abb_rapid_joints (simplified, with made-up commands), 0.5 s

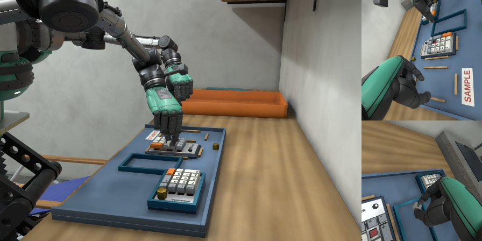R joints 112 12 -118 92 -100 94 -39, 506 -60 85, -1 -1 -100, 46 -89 0, 3, tips 15 33 124, 16 58 125, 6 45 63, -10 42 56, -22 41 51. L joints 94 62 -92 94 114 -57 -47, 529 216 114, 1 0 -100, -34 94 0, 15, tips 15 -26 125, 15 -68 125, 7 -44 74, -10 -40 66, -22 -39 60. Torso joints 234. Base. Camera 498 -824 347, 4 96 -27, 100 -5 -1
T_ROB_R: MoveAbsJ [112.0,11.6,-117.7,91.9,-99.8,94.0,-39.5], v10, fine, tool0;
T_ROB_R: g_MoveTo 2.9;
T_ROB_R: Set_thumb [15.1,33.4,123.8];
T_ROB_R: Set_index [15.8,57.7,125.3];
T_ROB_R: Set_middle [6.4,45.0,63.0];
T_ROB_R: Set_ring [-10.4,42.0,56.2];
T_ROB_R: Set_little [-21.7,41.2,51.0];
T_ROB_L: MoveAbsJ [93.7,62.0,-91.5,93.5,113.7,-57.0,-47.2], v10, fine, tool0;
T_ROB_L: g_MoveTo 15.1;
T_ROB_L: Set_thumb [15.0,-25.6,124.5];
T_ROB_L: Set_index [14.9,-67.9,125.0];
T_ROB_L: Set_middle [6.6,-43.6,73.9];
T_ROB_L: Set_ring [-10.1,-39.9,65.9];
T_ROB_L: Set_little [-21.5,-39.3,59.9];
Set_torso [234.4];
Set_base [0.0,0.0,0.0];

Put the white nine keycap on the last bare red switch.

T_ROB_R: MoveAbsJ [110.2,10.5,-116.9,96.6,-117.3,75.5,-67.3], v200, fine, tool0;
T_ROB_R: g_MoveTo 0.0;
T_ROB_R: Set_thumb [17.5,46.9,119.6];
T_ROB_R: Set_index [17.8,44.6,120.7];
T_ROB_R: Set_middle [6.4,44.4,63.1];
T_ROB_R: Set_ring [-10.1,41.9,56.3];
T_ROB_R: Set_little [-21.2,40.9,51.7];
T_ROB_L: MoveAbsJ [93.7,62.1,-91.5,93.6,113.7,-56.9,-47.2], v10, fine, tool0;
T_ROB_L: g_MoveTo 14.9;
T_ROB_L: Set_thumb [14.8,-25.7,124.5];
T_ROB_L: Set_index [14.7,-67.9,125.0];
T_ROB_L: Set_middle [6.5,-43.7,73.6];
T_ROB_L: Set_ring [-10.2,-39.8,65.8];
T_ROB_L: Set_little [-21.2,-38.9,59.5];
